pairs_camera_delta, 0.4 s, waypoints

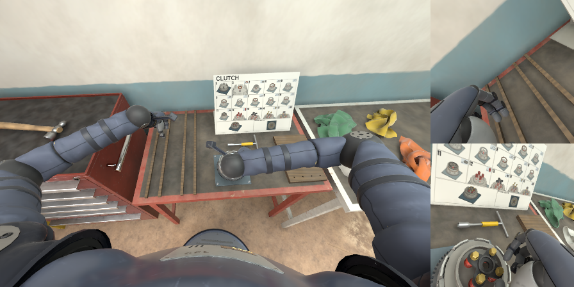R 98 81 656, -5 49 87, 65 -65 40, 17, tips 17 24 106, 17 69 108, 6 43 73, -10 41 63, -21 39 58. L -234 -57 711, 0 58 81, 6 81 -58, 38, tips 15 -19 125, 24 -72 125, 6 -72 125, -10 -40 66, -21 -39 59. Base. Camera 1475, 0 -58 -82

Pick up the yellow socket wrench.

R: grip=+1 thumb thumb_x=+0 thumb_y=+0 thumb_z=+0 index index_x=+0 index_y=+0 index_z=+0 middle middle_x=+0 middle_y=+0 middle_z=+1 ring ring_x=+0 ring_y=+0 ring_z=+2 little little_x=+0 little_y=+0 little_z=+2 | L: position x=+0 y=+0 z=+0 grip=-14 thumb thumb_x=+0 thumb_y=-4 thumb_z=+0 index index_x=+0 index_y=+1 index_z=+0 middle middle_x=+0 middle_y=+1 middle_z=+0 ring ring_x=+0 ring_y=+0 ring_z=+1 little little_x=+0 little_y=+0 little_z=+1 | base forward=+0 left=+0 turn_left=+0.0
